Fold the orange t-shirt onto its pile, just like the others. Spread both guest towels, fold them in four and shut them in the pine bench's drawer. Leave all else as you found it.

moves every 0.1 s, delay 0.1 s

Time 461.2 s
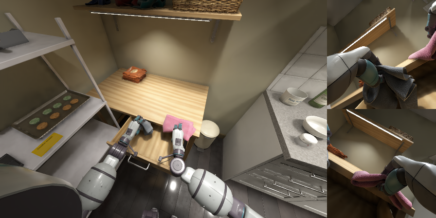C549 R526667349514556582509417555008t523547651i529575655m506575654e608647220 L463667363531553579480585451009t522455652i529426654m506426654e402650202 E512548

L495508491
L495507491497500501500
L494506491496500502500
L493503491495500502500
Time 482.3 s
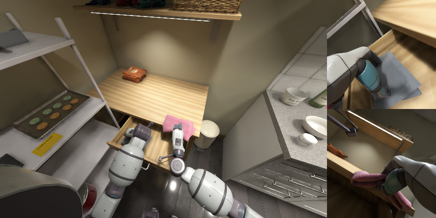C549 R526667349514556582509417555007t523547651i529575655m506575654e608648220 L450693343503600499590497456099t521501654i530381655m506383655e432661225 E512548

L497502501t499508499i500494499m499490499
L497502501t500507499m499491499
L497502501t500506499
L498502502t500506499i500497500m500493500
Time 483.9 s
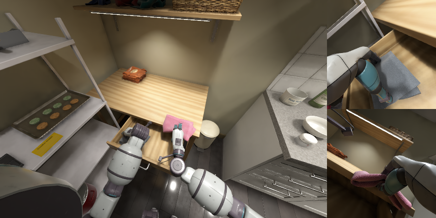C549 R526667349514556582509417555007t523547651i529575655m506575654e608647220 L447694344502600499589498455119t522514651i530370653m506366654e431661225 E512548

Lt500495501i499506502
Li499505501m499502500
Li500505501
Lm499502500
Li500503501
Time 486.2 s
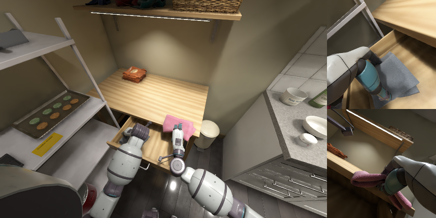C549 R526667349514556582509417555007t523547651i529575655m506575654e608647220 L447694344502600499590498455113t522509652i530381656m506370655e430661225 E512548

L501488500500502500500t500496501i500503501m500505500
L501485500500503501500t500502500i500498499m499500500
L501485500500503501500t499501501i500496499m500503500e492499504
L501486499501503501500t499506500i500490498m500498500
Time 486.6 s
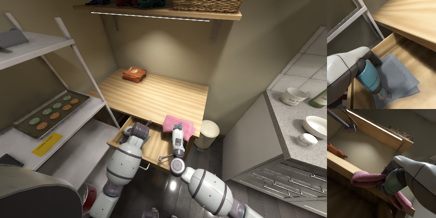C549 R526667349514556582509417555007t523547651i529575655m506575654e608647220 L447690344501600500588499453108t522507653i530383657m506374655e430661226 E512548

L500487499502504501500t500501501i500494499m500501500
L500488499503509502500t500501500i500496499m500499500
L500488500505514503500t500496501i500502500m500502500
L500489499507517503500i500501500m500501500
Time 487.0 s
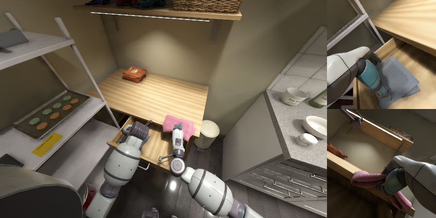C549 R526667349514556582509417555007t523547651i529575655m506575654e608647220 L447684344499600502585502447116t521510653i530374655m506373655e425660225 E512548

L499489499508517502500t500499500
L499490499508517502500t500498500i500502500m500503500e463488485
L499490499507517503500t500496500i500505500m500505500e461486487
L498490500507517503500m500505500e461484488
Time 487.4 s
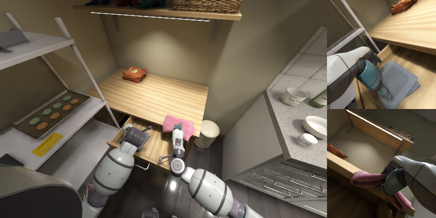C549 R526666349514556582509417555007t523547651i529575655m506575654e608647220 L447679344497599513570511429112t521508653i530376655m506375655e412656219 E512548

L498490500507517502500t500496500i500504500m500505500e461482488
L497491500507517502500t500496500i500504500m500505500e460481488
L497491500507517502500i500504500m500505500e460479489
L497491500507517502500t500497500i500504500m500505500e460477491
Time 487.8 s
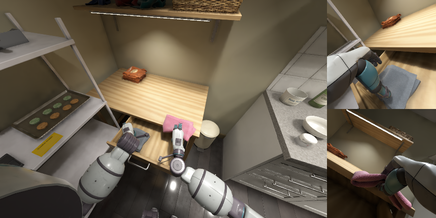C549 R526667349514556582509417555007t523547651i529575655m506575654e608647220 L446675345496597523551522417100t522502654i530382655m506382654e397649215 E512548

L496491501508517502500t500497500i500504500m500505500e459474492
L496493501508517502500t500497500i500504500m500505500e459472494
L495493502507517502500t500495500i500504500m500505500
L495492502507517502500t500497500i500504500m500505500
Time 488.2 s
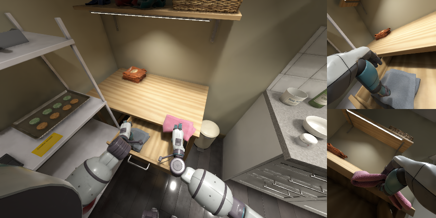C549 R526667349514556582509417555007t523547651i529575655m506575654e608647220 L445672345499595532532531410091t522498654i530387655m506387654e380639212 E512548

L494493502507517502500t500496500i500504500m500505500
L494494502508517502500i500504500m500505500
L494495502508517502500t500495500i500504500m500505500
L494495502507517502500t500493500i500504500m500505500
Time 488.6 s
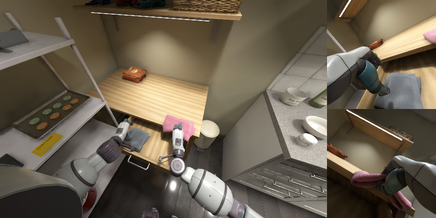C549 R526667349514556582509417555007t523547651i529575655m506575654e608647220 L443669346504591541508540409081t522494654i530392655m506393654e366627211 E512548

L494495503507517503500t500490500i500504500m500505500e471468505
L493496503507517503500i500504500m500505500e475470505
L493497503506515502500t500498500i500504500m500503500e481476504
Lt500498500i500505500e490487501
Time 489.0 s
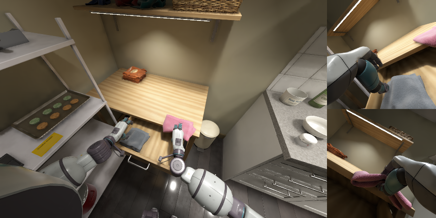C549 R526667350514556582509417555007t523547651i529575655m506575654e608647220 L441666348512586549482551416065t522484654i530397655m506400655e355615213 E512548

L499499501501503500500t500496500m500502500
L501500500t500501500i500501500m500501500
L500501500t500500499m500499500
Li501500500m500499500
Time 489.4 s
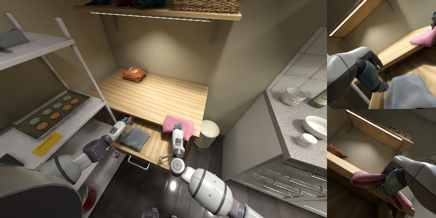C549 R526667350514556582509417555007t523547651i529575655m506575654e608647220 L440666349515585551475553419059t522482654i529402655m506403655e352611214 E512548

Lt500499500
Li500501500
Lt500498500m500501500
R500501501499500500500t501515495i501486495m500493497 L495499498502501499500t500497500i500502500
R500502501t500503499i501494498m500497499 L489497497504503498500t500499500
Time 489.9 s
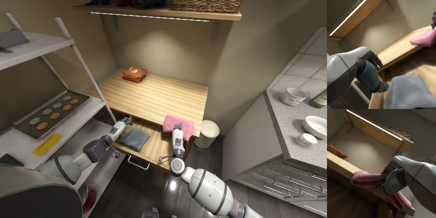C549 R526667350514556582509417555008t523547651i529575655m506575654e608647220 L440666348515585551475553419059t522482653i530402655m506402655e352611214 E512548

R500502502498500501500t499491502i501503500m500504500 L484497495505504498500t500499500m500501500
R500502501t498493502i500501500m500501500 L484496496505504498500t500495500i500504500m500502500
R500502502498500500500t498490502i500504500m500504500 L484497496504504498500t499498500i500502500m500503500
Rt499495501i500501500m500501500 L485497497504504498500t500496500i500503500m500502500
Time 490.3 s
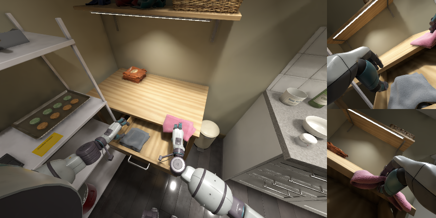C549 R526668350513558580510419557017t522540653i530578655m506578655e608648221 L435664347520581555473558423056t522480653i530404655m506403655e353611206 E512548

R501501502498500500500t499493500i500504500m500504500 L485496497504504498500t499500500
R501502501t500500499i499500500m501500500 L485497496505504498500
R500501501498500501500t500499500i500503500m500503500 L485496496505504498500t500495499i500504499m500502499
R500501501t501501500i500501500m500501500 L485497496505504498500t500498500i500503500m500503500
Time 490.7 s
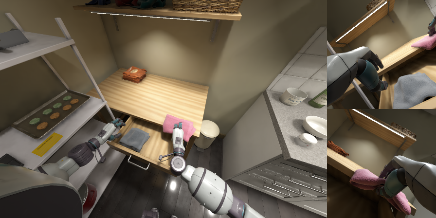C549 R526669351513560579510420559026t521534653i530580655m506580655e608647221 L428663346526577559470564429051t521477653i530407655m506405655e355610198 E512548

R500500501499500500500t500497500i500504500m500505500 L485496497505504498500m500501500
R500502501499500500500t500500499i500501500m500501500 L484497497504503498500t500496500i500504500m500502500
R500501501498500500500t500497500i500503500m500503500 L485497497504503498500t500499500i500501500m500502500
Rt501500500i500501500m500501500 L485497497504504498500t500499500i500502500m500501500
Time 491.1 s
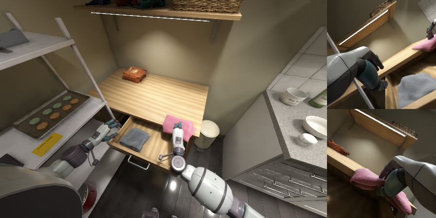C549 R526669351513562578510421561030t521533653i530583655m506583655e608648221 L422661344531572562468569435043t521473653i530411655m506408654e358612192 E512548

R500500500499500500500t500496500i500504500m500504500 L485497497505504498500t500494499i500505499m500502500
R500500500499500500500t500494500i500506500m500506500 L485497497505504498500t500499500i500501500m500502500e510508492
R500500498498500501500t500490500i500509500m500509500 L490498497t500499500i500501500m500501500e508506493
R499499495498500501500t501500500i500500499m500499500 Lt500502500i500497500m500502500
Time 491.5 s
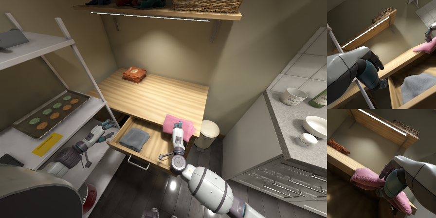C549 R526669351513563577510422562038t521529653i530587655m506587655e608648221 L417659343536567565467574441037t522470653i530415654m506410654e362614188 E512548

R499498490498500500500t500499500i500501500m500501500e504498497 Lt500502500i500498500
R498499485498500500500t500498500i500503500m500503500e504498494
R498499481t500494500i500506500m500507500e504499490
R496498479498500500500t500499500i500501500m500501500e502500488
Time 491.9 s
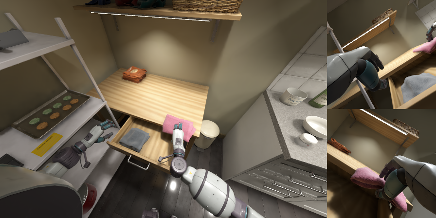C549 R526669347513565575511424564045t521525653i530591655m506591655e609647220 L416659343536567565467574442040t521472653i530412654m506411654e363615187 E512548

R496500479498500500500t500498500i500501500m500501500e501501488
R495498482498500501500e500500490
R493499484495500501500t500496500i500504500m500504500
R489498486492501501500t500499500i500501500m500501500
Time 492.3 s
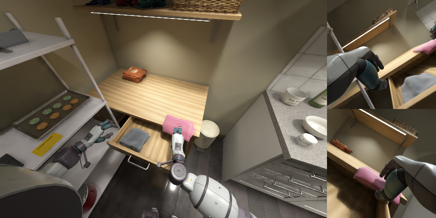C549 R524668339512567573511426566051t521522653i530594655m506594655e610647215 L416659343536567565467574442040t521472653i530412654m506412654e363615187 E512548

R484498487490501502500t500497500i500503500m500503500
R479498488489501502500t500499500i500501500m500501500
R475498490489501502500t500496500i500504500m500504500e477511507
R472499492489501502500t500499500i500501500m500501500e473512510
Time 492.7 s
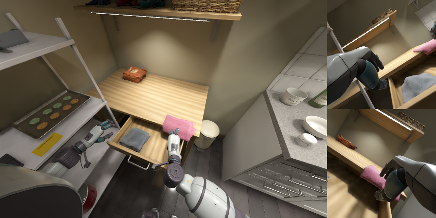C549 R517668333511577562514437576057t521519653i530597655m506597655e606650214 L416659343536567565467574442040t521472653i530412654m506412654e363615187 E512548

R472499496489501502500t500496500i500504500m500503500e470512512
R473498499489501502500t500499500i500501500m500501500e468511513
R473498502489502502500t500496500i500503500m500503500e467510515
R472500505490502502500t500499500i500501500m500501500e465510516
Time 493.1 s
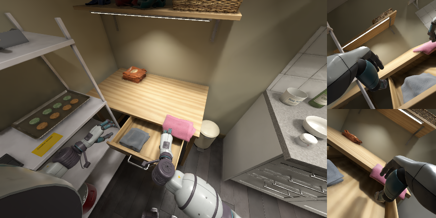C549 R506668330510586550517449585063t521516653i530600655m506600655e594654218 L416659343536567565467574442040t521472653i530412654m506412654e363615187 E512548

R470502507490502502500t500497500i500503500m500503500e462509518
R467504508490502502500t500499500i500501500m500501500e459509518
R464504509491502503500t500497500i500503500m500503500e457507519
R463506510491502503500t500499500i500501500m500501500e456505518
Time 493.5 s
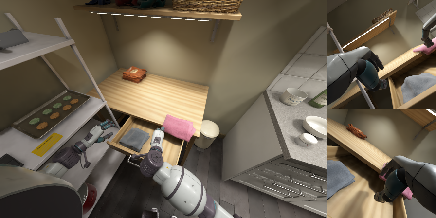C549 R493669333509592537521462590068t521514653i530602655m506602655e579658225 L416659343536567565467574442040t521472653i530412654m506412654e363615187 E512548

R463507510490502503500t500497500i500502500m500502500e455503518
R463508511490502503500t500499500e455500518
R464510510490502502500t500498500i500502500m500502500e458499517
R466510510491502502500e460498516
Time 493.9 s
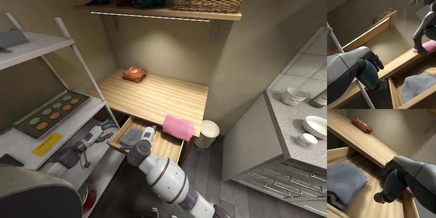C549 R478673336506597524525476594072t521512653i530604655m506604655e561659232 L416659343536567565467574442040t521472653i530412654m506412654e363615187 E512548

R469511509491502503500t500498500i500502500m500502500e464497514
R473511509491502503500e474494520
R478510508491502503500t500498500i500502500m500502500e486491526
R483511506491502503500e494491529
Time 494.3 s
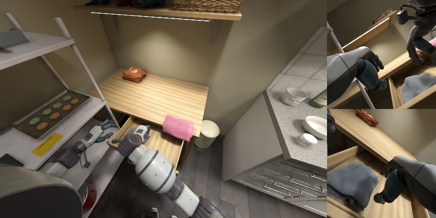C549 R466677339503599511529489595075t521510653i530606655m506606655e547658239 L416659343536567565467574442040t521472653i530412654m506412654e363615187 E512548

R489513505492502502500e501492526
R492516503494501502500e506493523
R494516502496501502500e509492520
R496516501497501502500e511493518
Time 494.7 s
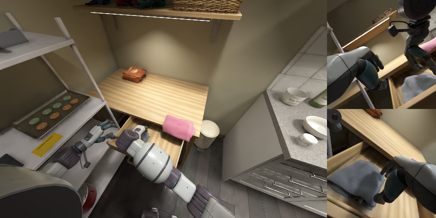C549 R461683340501600501531499595077t521509653i530607655m506607655e546654249 L416659342536567565467574442040t521472653i530412654m506412654e363615187 E512548

R498514501e510494515
R499514501e509496511
R499511501e507496509
R500511500e506496508
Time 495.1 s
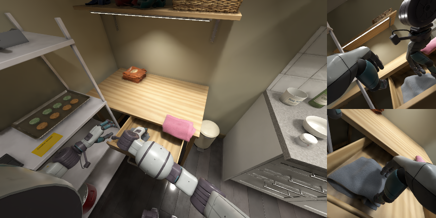C549 R460689341499600499532501595077t521509653i530607655m506607655e550652256 L416659343536567565467574442040t521472653i530412654m506412654e363615187 E512548

R500510500499500500500e505498505
R500508500
R500505499
Rt501499500
